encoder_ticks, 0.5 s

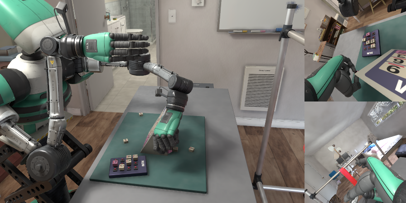R joints 64 2 -25 133 5 -91 99, 498 8 440, 55 83 -13, 84 -53 15, 96, tips 15 -12 123, 21 106 124, 4 106 125, -13 107 122, -28 104 102. L joints 99 22 -85 66 112 -71 -79, 605 8 85, 26 -1 -97, 39 91 10, 5, tips 18 -32 107, 19 -59 108, 6 -45 64, -10 -41 58, -22 -41 52. Torso joints 176. Camera 837 -592 575, -39 81 -43, 91 42 -4
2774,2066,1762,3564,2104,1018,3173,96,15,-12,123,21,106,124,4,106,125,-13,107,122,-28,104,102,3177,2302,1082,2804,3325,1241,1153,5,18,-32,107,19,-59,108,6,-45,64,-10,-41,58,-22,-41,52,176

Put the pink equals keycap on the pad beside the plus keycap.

2775,2066,1763,3564,2105,1017,3172,96,15,-12,123,21,106,124,4,106,125,-13,107,122,-28,104,102,3177,2274,1078,2952,3336,1197,1085,0,18,-35,105,19,-55,107,6,-45,65,-10,-41,59,-21,-42,52,176
